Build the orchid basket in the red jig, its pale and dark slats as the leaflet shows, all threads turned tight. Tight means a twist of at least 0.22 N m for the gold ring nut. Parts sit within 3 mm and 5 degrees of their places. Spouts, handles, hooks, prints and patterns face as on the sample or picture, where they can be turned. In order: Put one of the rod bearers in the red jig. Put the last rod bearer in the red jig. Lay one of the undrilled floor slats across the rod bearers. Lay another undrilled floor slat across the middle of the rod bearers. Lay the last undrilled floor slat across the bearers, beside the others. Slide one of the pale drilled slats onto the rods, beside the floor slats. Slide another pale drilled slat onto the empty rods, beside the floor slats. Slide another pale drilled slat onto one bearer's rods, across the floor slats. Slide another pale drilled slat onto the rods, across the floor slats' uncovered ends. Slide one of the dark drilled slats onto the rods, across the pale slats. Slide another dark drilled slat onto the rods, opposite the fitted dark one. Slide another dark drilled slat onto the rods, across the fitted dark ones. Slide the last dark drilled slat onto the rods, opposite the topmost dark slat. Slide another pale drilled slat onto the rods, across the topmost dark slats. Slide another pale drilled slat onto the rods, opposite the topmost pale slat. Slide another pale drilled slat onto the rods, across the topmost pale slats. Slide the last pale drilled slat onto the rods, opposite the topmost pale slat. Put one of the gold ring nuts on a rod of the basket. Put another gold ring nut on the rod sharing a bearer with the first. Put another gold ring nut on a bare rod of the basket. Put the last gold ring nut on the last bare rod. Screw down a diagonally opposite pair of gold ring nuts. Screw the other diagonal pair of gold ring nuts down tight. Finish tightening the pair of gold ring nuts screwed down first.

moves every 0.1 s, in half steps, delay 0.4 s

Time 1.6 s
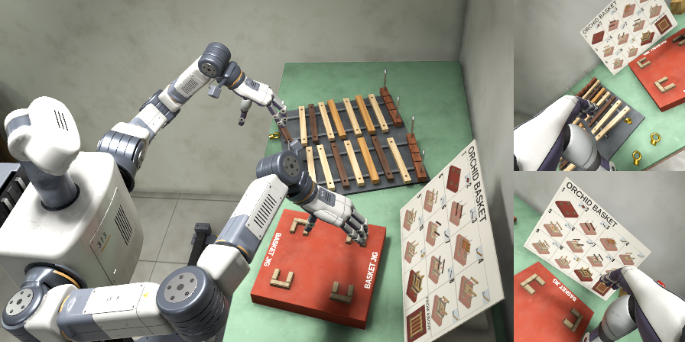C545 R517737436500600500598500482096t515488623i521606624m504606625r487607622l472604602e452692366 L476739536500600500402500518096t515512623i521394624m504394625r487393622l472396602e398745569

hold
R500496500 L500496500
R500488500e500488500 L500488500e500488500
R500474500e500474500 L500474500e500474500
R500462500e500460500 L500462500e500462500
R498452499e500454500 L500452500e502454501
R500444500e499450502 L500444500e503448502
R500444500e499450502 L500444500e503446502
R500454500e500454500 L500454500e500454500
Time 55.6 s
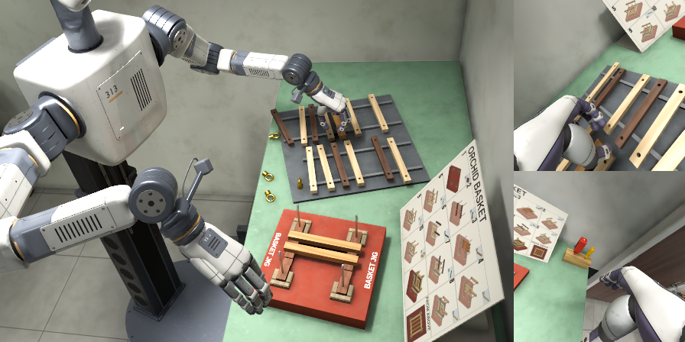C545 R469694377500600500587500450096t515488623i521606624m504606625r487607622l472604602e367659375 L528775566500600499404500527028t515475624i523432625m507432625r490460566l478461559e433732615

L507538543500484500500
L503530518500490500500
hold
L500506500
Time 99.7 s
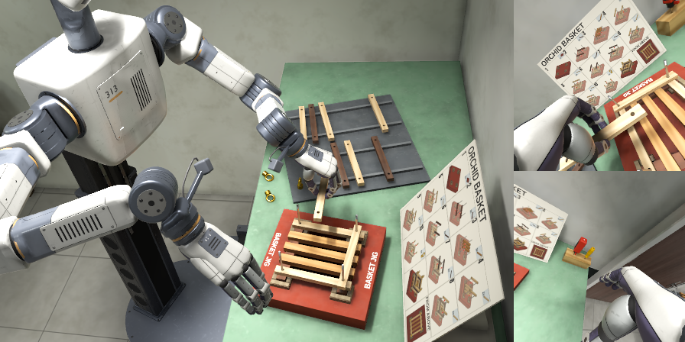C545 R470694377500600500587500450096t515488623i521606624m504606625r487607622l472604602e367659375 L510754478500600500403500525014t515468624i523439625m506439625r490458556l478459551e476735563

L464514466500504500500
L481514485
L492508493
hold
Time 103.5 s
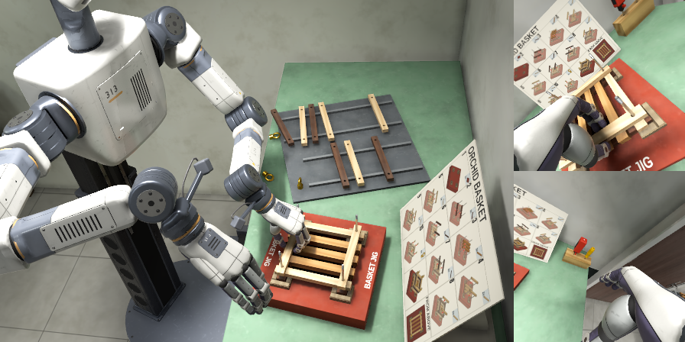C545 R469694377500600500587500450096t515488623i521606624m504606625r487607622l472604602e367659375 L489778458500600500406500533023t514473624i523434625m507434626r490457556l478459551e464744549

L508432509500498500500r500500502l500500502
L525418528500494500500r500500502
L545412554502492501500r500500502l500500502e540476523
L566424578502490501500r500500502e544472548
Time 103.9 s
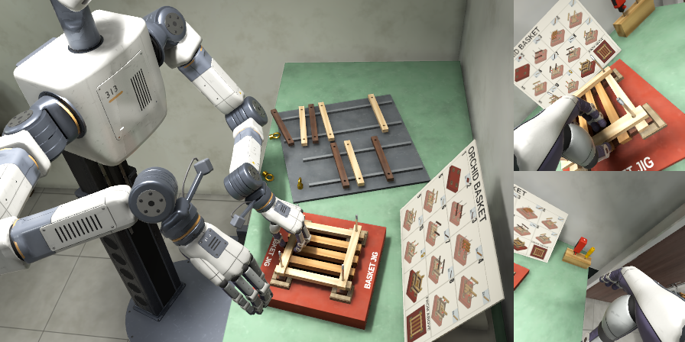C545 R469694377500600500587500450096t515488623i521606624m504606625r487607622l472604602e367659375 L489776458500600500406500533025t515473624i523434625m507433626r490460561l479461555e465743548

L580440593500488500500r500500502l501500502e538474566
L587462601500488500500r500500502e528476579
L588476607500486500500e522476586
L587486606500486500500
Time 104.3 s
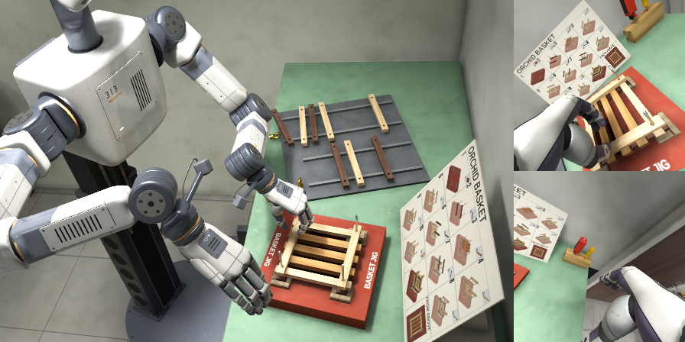C545 R469694377500600500587500450096t515488623i521606624m504606625r487607622l472604602e367659375 L494761463500600500405500530026t515474624i523433625m507433626r490460564l478461557e469740550

L589492605500486500500
L591500606500486500500
L591506606500486500500
L589510605501484498500
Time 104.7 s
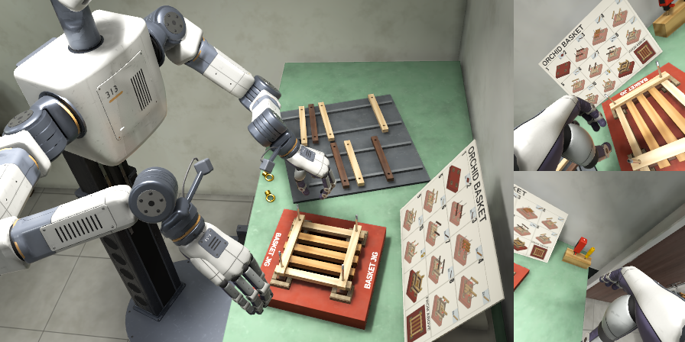C545 R470694377500600500587500450096t515488623i521606624m504606625r487607622l472604602e367659375 L510753482500600500402500522026t515474624i523433625m507433626r490460566l479461559e476735564

L589514605501484498500e499468566
L588522604500486500500
L588530604500486500500
L584542602500486500500
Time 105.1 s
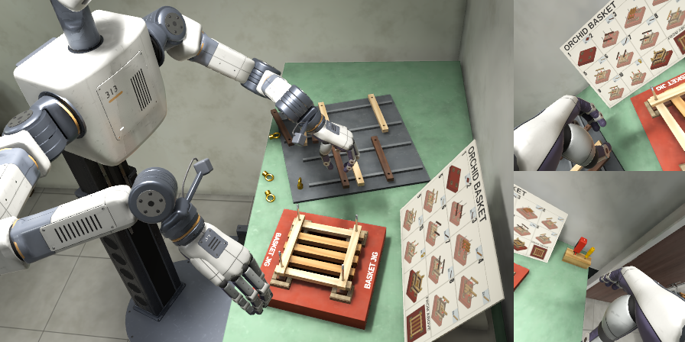C545 R469694377500600500587500450096t515488623i521606624m504606625r487607622l472604602e367659375 L527752502500600500401500513026t515474624i523433625m507433626r490460566l479461559e476731580

L582554598501486498500
L573572589501488498500
L562588573501490498500
L545596554500490500500
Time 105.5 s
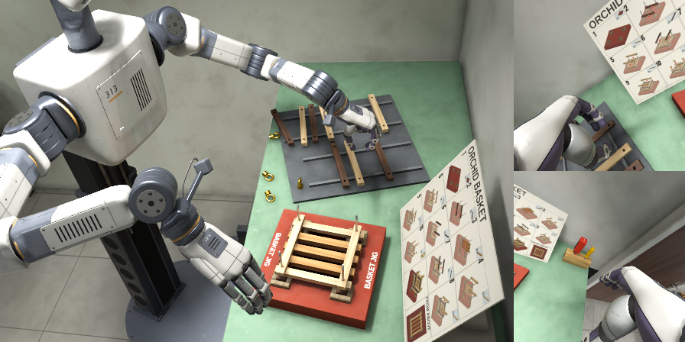C545 R469694377500600500587500450096t515488623i521606624m504606625r487607622l472604602e367659375 L545756522499600500400499503026t515474624i523433625m507433626r490460566l479461559e476725592

L528590532500492500500
L514572515
L504552505501498498500e496512491
L502530501501498498500
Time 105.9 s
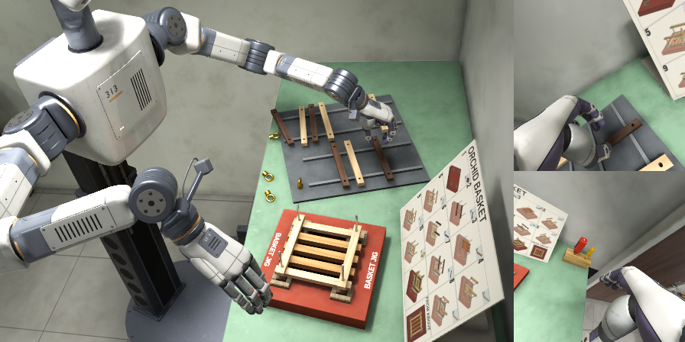C545 R469694377500600500587500450096t515488623i521606624m504606625r487607622l472604602e367659375 L558766538500600500400500496026t515474624i523433625m507433626r490460566l479461559e474724596

L498514499
hold
hold
hold
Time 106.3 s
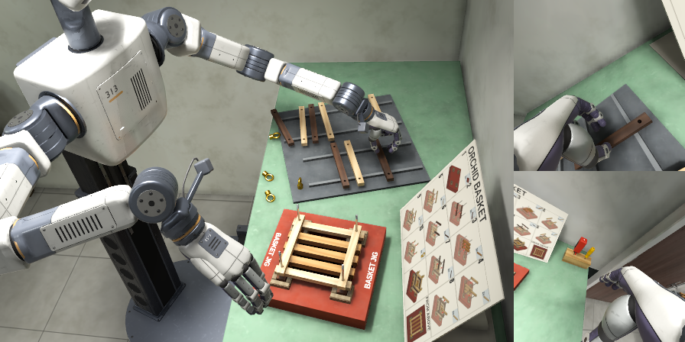C545 R470694377500600500587500450096t515488623i521606624m504606625r487607622l472604602e367659375 L563783545499600500400499491026t515474624i523433625m507433626r490460566l479461559e473728593

L500508500
L500518500498500499500
L500528500
L500530500t500495500i500504500m500506499
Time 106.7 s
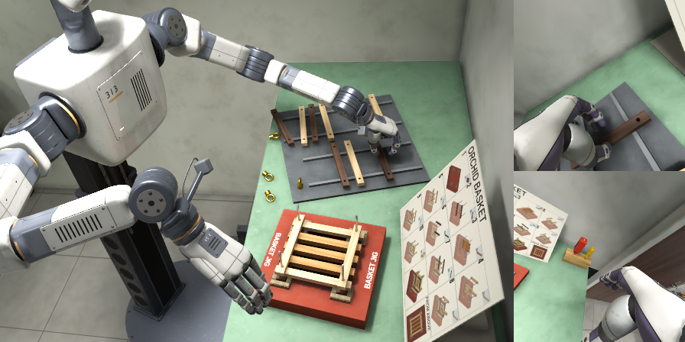C545 R470694377500600500587500450096t515488623i521606624m504606625r487607622l472604602e367659375 L563785545500600500400500490026t515474624i523433625m507433626r490460566l479461559e472728593

L500526500
L500520500m500505500
L500512500t500496500i500504500m500504500
Lt500501500i500504500m500499500
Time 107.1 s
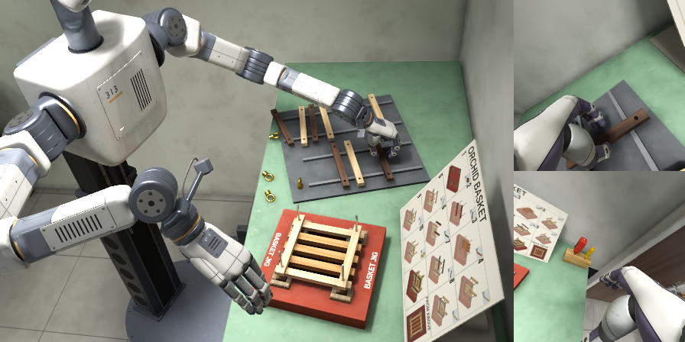C545 R469694377500600500587500450096t515488623i521606624m504606625r487607622l472604602e367659375 L563789545500600500400500490025t515473624i523433625m507433626r490460566l479461559e472729592

Li500504500
Lt501494499i500501500m499503499
Lt502484496i499503499m499508498r500500497l500499498
L500492500t502477492i499507497m499511496l501500497
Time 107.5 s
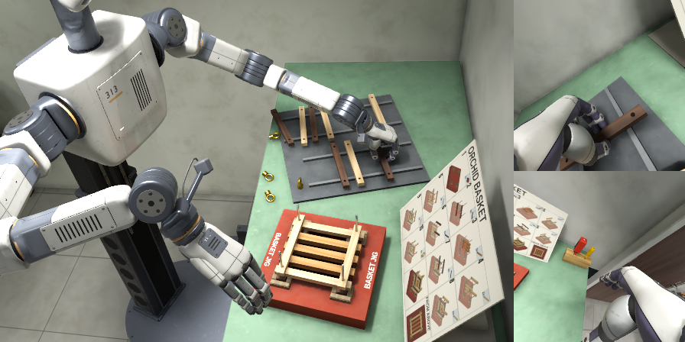C545 R469694377500600500587500450096t515488623i521606624m504606625r487607622l472604602e367659375 L563792545500600500400500490017t515470625i523438625m507438626r490460566l479461559e471730591

L500476500t502478492i499509496r500500497l501500497
L499452495500506500500i499511496m500512495r500500497l501500497
L494430490500516500500r500500497
L486410476500528500500r500500497l500500498
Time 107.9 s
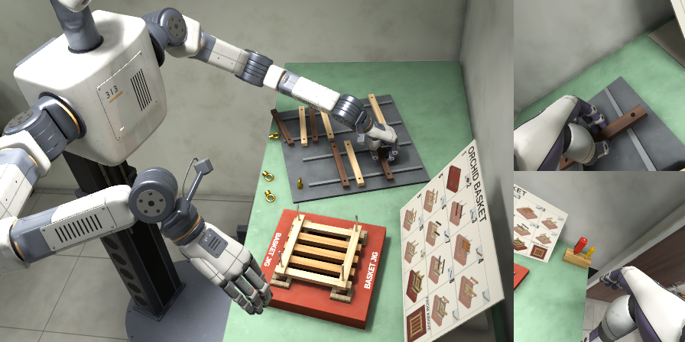C545 R469694377500600500587500450096t515488623i521606624m504606625r487607622l472604602e367659375 L563792545500600500400500490015t515468624i523438626m506439625r490460565l479461558e471730591

L471398453500538500500i498510497r500500497l500500498
L457400427500546500500e517462526
L446414406500552500500r500499497l500499498
L440432396499558502500
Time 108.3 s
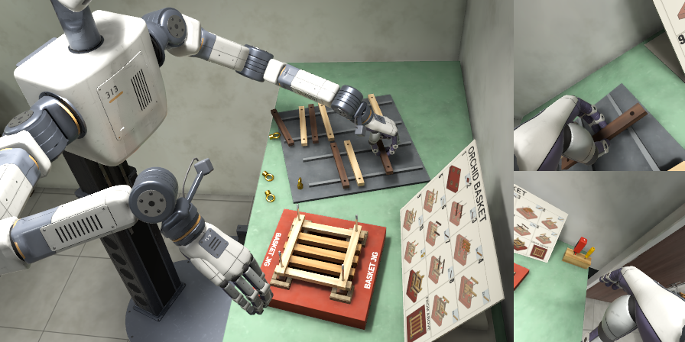C545 R470694377500600500587500450096t515488623i521606624m504606625r487607622l472604602e367659375 L562783543500600500400500497014t515468624i524439625m507439625r490460561l479461555e472728594

L433446388499562502500
L433460385501564503500
L430470381500564500500r499499499l500499499
L431476379500566500500
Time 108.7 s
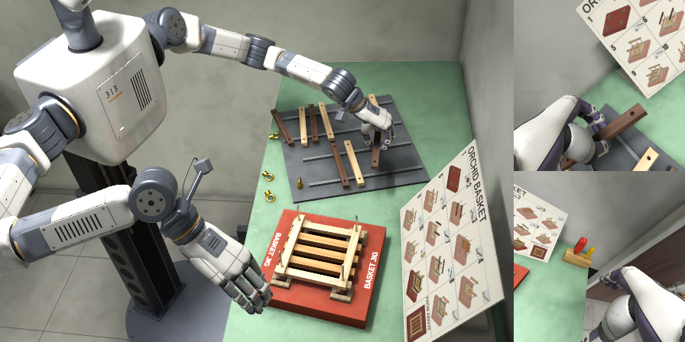C545 R469694377500600500587500450096t515488623i521606624m504606625r487607622l472604602e367659375 L554764529501600500404501528014t515468624i524439625m507439625r490460558l479460552e475721599

L428482380499566502500
L428486380499568502500r500498499l500499500
L428492377499568502500
L429494378500566500500
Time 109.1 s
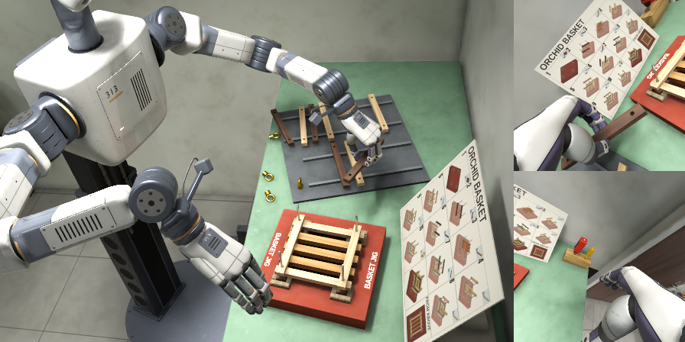C545 R470694377500600500587500450096t515488623i521606624m504606625r487607622l472604602e367659375 L540757506500600500425500566014t515468624i524439625m507439625r490459557l478459551e479721593

L429498378500564500500
L428498380500562500500
L429500378500560500500
L430500381498556499500
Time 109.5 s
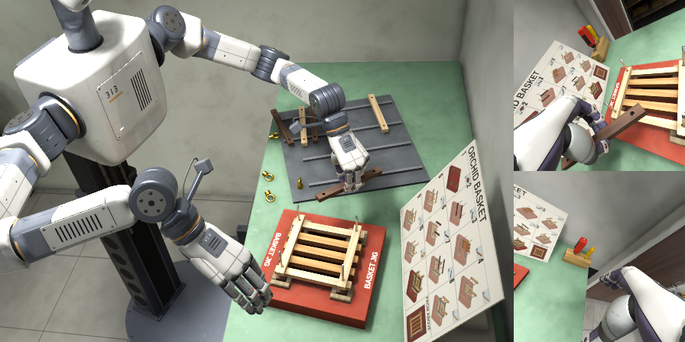C545 R470694377500600500587500450096t515488623i521606624m504606625r487607622l472604602e367659375 L528754486500600500456500590014t515468624i524439625m507439625r490457556l478458551e484722581

L431500384497550501500
L438502395499542502500
L447506412500532500500
L461512436500522500500
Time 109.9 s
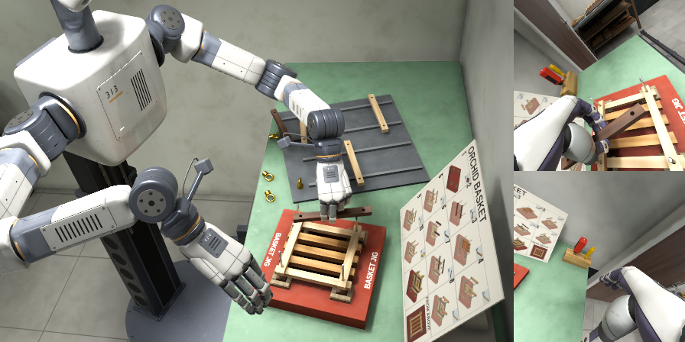C545 R470694377500600500587500450096t515488623i521606624m504606625r487607622l472604602e367659375 L513754459500600501502499600014t515468624i524439625m507439625r490457556l478458551e488722561

L475516460498514499500
L489512480498508499500t502480493m498513494
hold
L498502499
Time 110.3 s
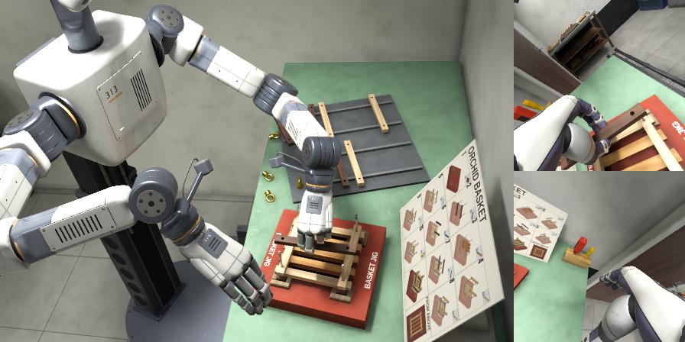C545 R469694377500600500587500450096t515488623i521606624m504606625r487607622l472604602e367659375 L501755440500600501528499596014t515468624i524439625m507439626r490457556l478458551e488721540

hold
hold
L502500501500504500500
L502500504498510499500
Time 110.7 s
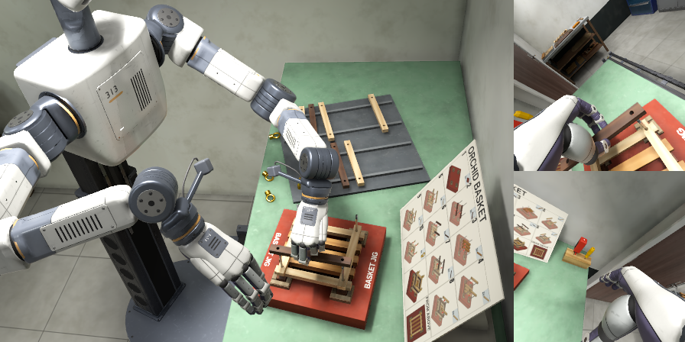C545 R470694377500600500587500450096t515488623i521606624m504606625r487607622l472604602e367659375 L499757436500600500533500594014t516468624i524439625m506439625r490457556l478458551e486720535

L502502504497510498500
L502504504498506499500
L499504502
L500504500t500480493
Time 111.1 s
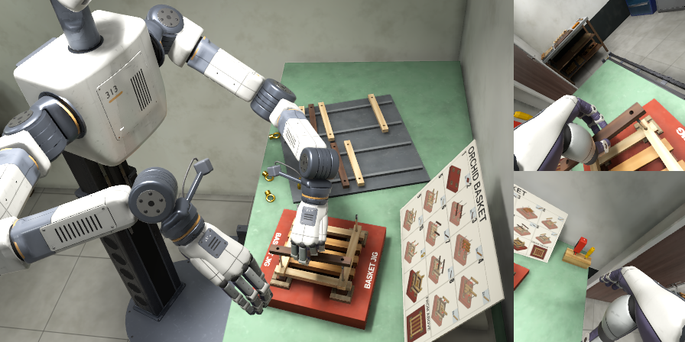C545 R469694377500600500587500450096t515488623i521606624m504606625r487607622l472604602e367659375 L499757436500600500535500594014t516468624i524438625m505440625r490457556l478458551e486721535

L498506499
L500510500
L500512500
L500512500
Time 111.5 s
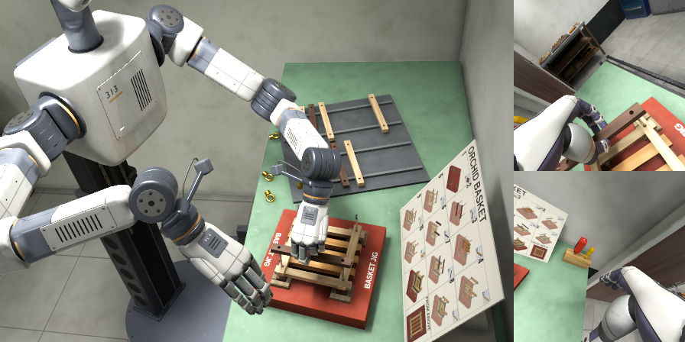C545 R470694377500600500587500450096t515488623i521606624m504606625r487607622l472604602e367659375 L499758437501600499538501592014t516468624i524439625m505440625r490457556l478458551e486721535

L500512500
L500510500
hold
hold
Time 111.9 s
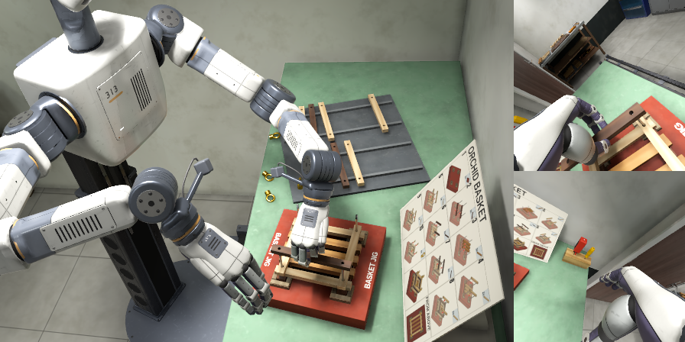C545 R469694377500600500587500450096t515488623i521606624m504606625r487607622l472604602e367659375 L499760437501600499538501592014t515468624i524439625m505440625r490457556l478458551e486721535

hold
L500508500
L500520500
L500536500
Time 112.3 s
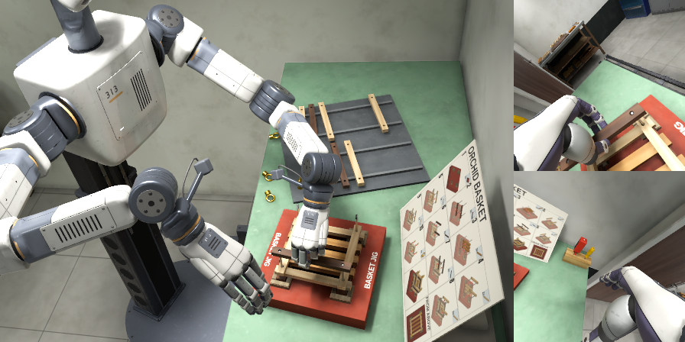C545 R470694377500600500587500450096t515488623i521606624m504606625r487607622l472604602e367659375 L499761436501600499538501592014t515468624i524439625m505439625r490457556l478458551e485722535

L500546500
L500548500
L500542500t500485495i499508497m500510495
L500532500t500495499i500503499m500503499
L500520500t500501500i500499500m500499500
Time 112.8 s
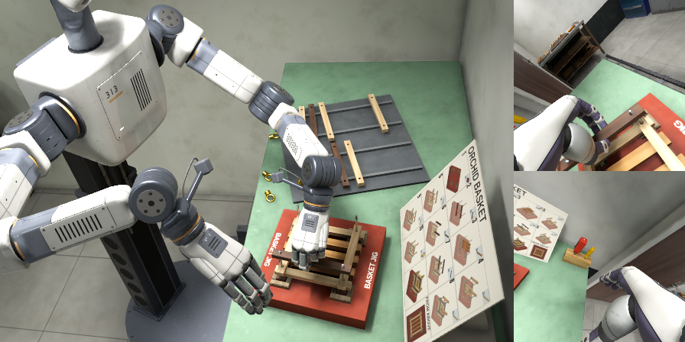C545 R469694377500600500587500450096t515488623i521606624m504606625r487607622l472604602e367659375 L499764436501600499538501592014t515468624i524439625m505440625r490457556l478458551e484723535

Lt500503500i500496500m500496500
L500502500t500504500i500495500m500495500
hold
Lm500497500r500502502l500501502
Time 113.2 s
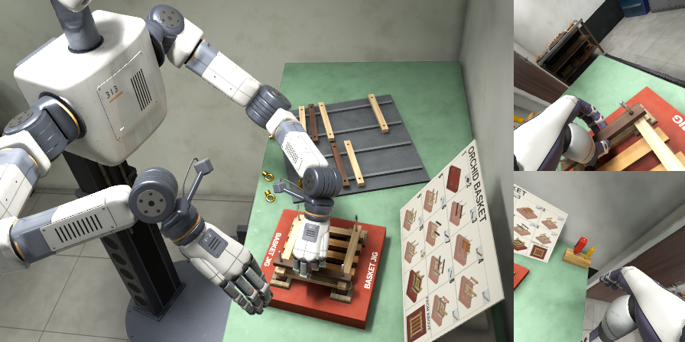C545 R470694377500600500587500450096t515488623i521606624m504606625r487607622l472604602e367659375 L499773436501600499538501592015t515469624i524439625m506440625r490457556l478458551e482725534

Lr500501504
L500490500r500502507l501502505
L500474500m501500500l501501503
L500454512500502500500r500500504
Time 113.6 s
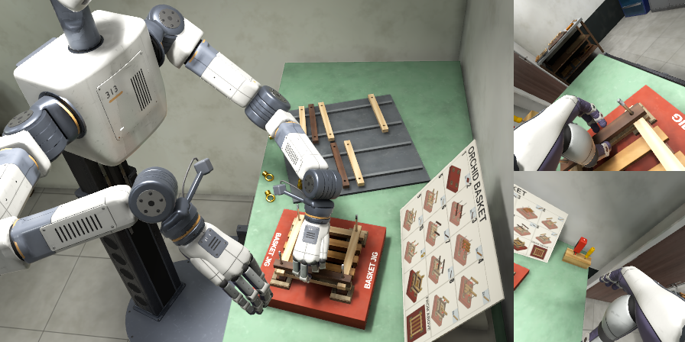C545 R470694377500600500587500450096t515488623i521606624m504606625r487607622l472604602e367659375 L499774436501600499538501592023t515473625i524434625m506435625r490457556l478458551e482726534

L498436531500506500500r500500502l501501503
L495432564500510500500i500499500m500499500r500500502
L492438602500514500500e528490595
L490452633502516501500r500500502l500500502
